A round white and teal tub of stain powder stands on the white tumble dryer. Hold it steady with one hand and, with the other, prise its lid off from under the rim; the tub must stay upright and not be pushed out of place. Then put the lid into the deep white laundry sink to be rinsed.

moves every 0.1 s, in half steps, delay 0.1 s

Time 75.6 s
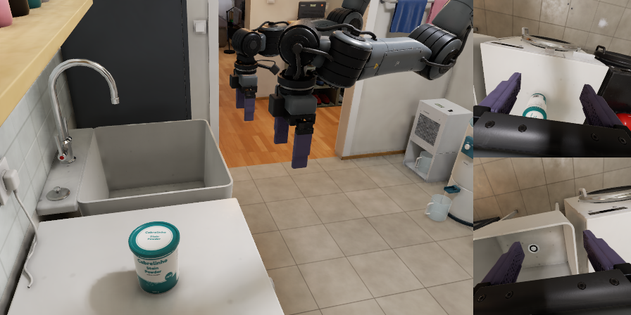C529 R509614525500600500523500403094e589553568 L529592418500600500523500403094e605548454

hold
B503502505
B510508519
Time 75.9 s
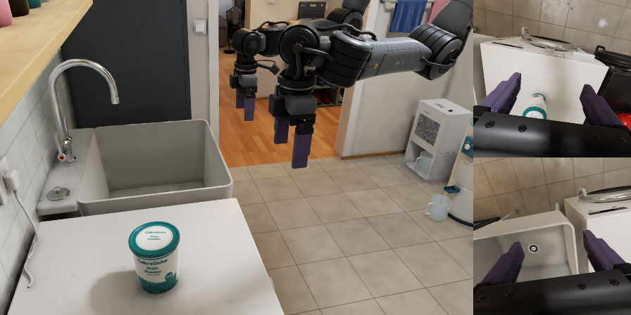C529 R509614525500600500523500403094e589553568 L529592418500600500523500403094e605548454

B520515537
B527521552
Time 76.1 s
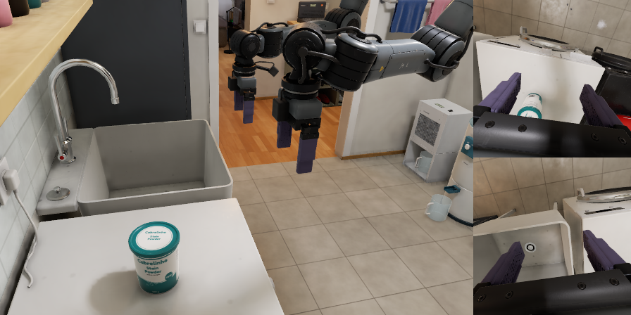C529 R507615518500600500527500404094e586553565 L531592411500600500527500404094e605548452

B531525559
B532525560
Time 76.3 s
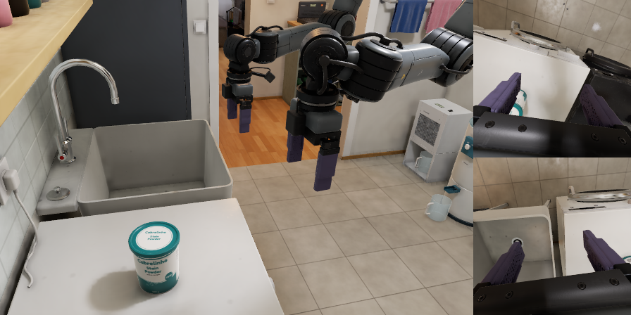C529 R503614498500600500535500406094e579553554 L536592395500600500535500406094e607548443

B529523555
B523518544
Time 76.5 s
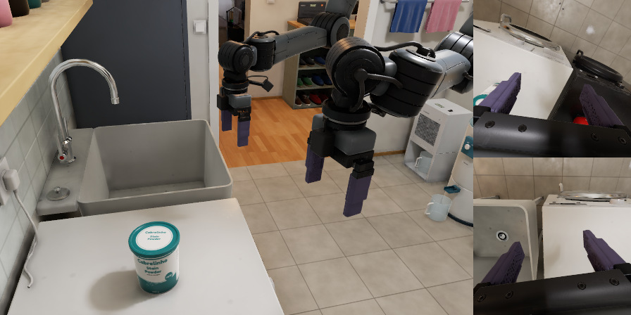C529 R501614478500600500544500410094e571553540 L544592377500600500544500410094e609548432

B515511528
B506504511
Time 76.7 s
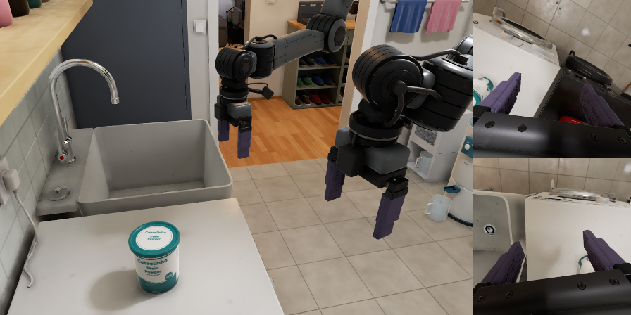C529 R500614464500600500549500413094e566553529 L549592366500600500549500413094e612548424

hold
hold
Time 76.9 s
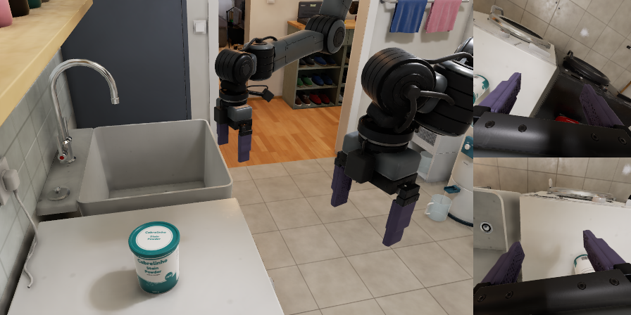C529 R500614462500600500550500414094e564553526 L550592365500600500550500414094e613548422

hold
hold
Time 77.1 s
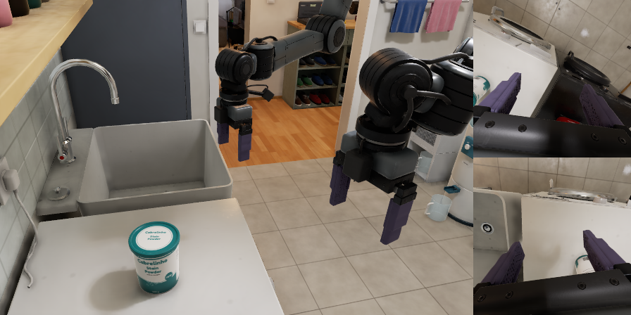C529 R500615463500600500550500413094e564553527 L550592366500600500550500413094e613548422

hold
R498498500498498500460 L498500500
R489492495495492507460 L488496503496498504500
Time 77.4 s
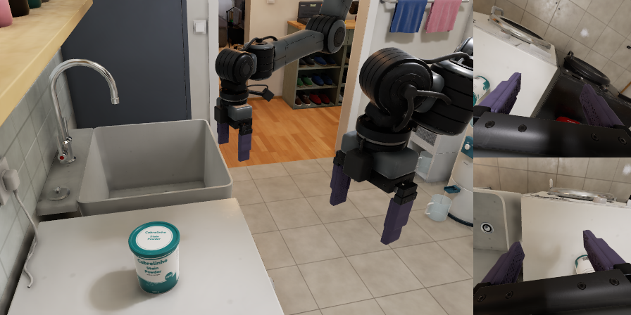C529 R500614463500600500550500413094e565553527 L550592366500600500550500413094e613548422

R479486488489484513460 L479490507493498509500
R470482485486478516500 L471488509491498509500
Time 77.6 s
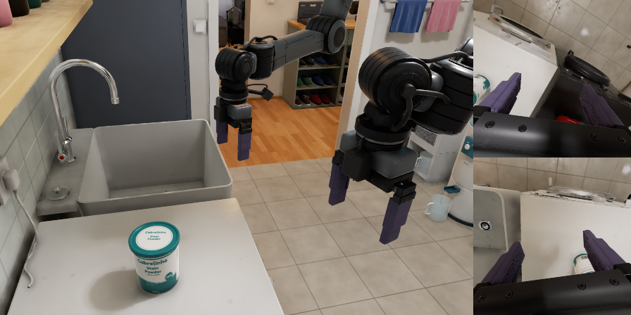C529 R499614462498600498553500415094e565553527 L549591366499600499551500414094e613548422

R468478486484474520460 L467488510489498511500
R468476486486474522460 L467488510489498511500
